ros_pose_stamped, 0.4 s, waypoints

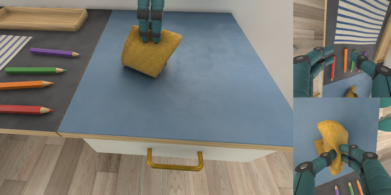R 428 -109 869, -28 14 -95, -84 44 32, 3, tips 0 -18 145, 12 3 146, -12 2 147. L 400 310 906, 45 -12 -88, 85 -23 47, 32, tips 0 25 145, 12 -24 146, -12 -24 146. Base. Head -17 54. Camera 178 -22 1021, 56 -17 -81, -30 -96 0
right_pose: {position: {x: 0.4279, y: -0.1092, z: 0.8692}, orientation: {x: 0.513, y: -0.843, z: -0.135, w: 0.085}}
right_gripper: {position: 0.0030}
right_thumb: {thumb_x: 0.0000, thumb_y: -0.0177, thumb_z: 0.1449}
right_index: {index_x: 0.0115, index_y: 0.0027, index_z: 0.1462}
right_middle: {middle_x: -0.0115, middle_y: 0.0021, middle_z: 0.1468}
left_pose: {position: {x: 0.4004, y: 0.3098, z: 0.9064}, orientation: {x: 0.771, y: 0.590, z: 0.148, w: 0.190}}
left_gripper: {position: 0.0321}
left_thumb: {thumb_x: 0.0000, thumb_y: 0.0253, thumb_z: 0.1452}
left_index: {index_x: 0.0115, index_y: -0.0243, index_z: 0.1464}
left_middle: {middle_x: -0.0115, middle_y: -0.0237, middle_z: 0.1463}
base: {forward: 0.0000, left: 0.0000, turn_left: 0.000}
head: {pan: -0.300, tilt: 0.940}

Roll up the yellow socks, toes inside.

right_pose: {position: {x: 0.4786, y: -0.1301, z: 0.8423}, orientation: {x: 0.599, y: -0.764, z: -0.187, w: 0.150}}
right_gripper: {position: 0.0000}
right_thumb: {thumb_x: 0.0000, thumb_y: -0.0030, thumb_z: 0.1390}
right_index: {index_x: 0.0115, index_y: -0.0079, index_z: 0.1410}
right_middle: {middle_x: -0.0115, middle_y: -0.0104, middle_z: 0.1404}
left_pose: {position: {x: 0.4005, y: 0.3099, z: 0.9062}, orientation: {x: 0.771, y: 0.590, z: 0.148, w: 0.190}}
left_thumb: {thumb_x: 0.0000, thumb_y: 0.0257, thumb_z: 0.1453}
left_index: {index_x: 0.0115, index_y: -0.0247, index_z: 0.1466}
left_middle: {middle_x: -0.0115, middle_y: -0.0240, middle_z: 0.1464}
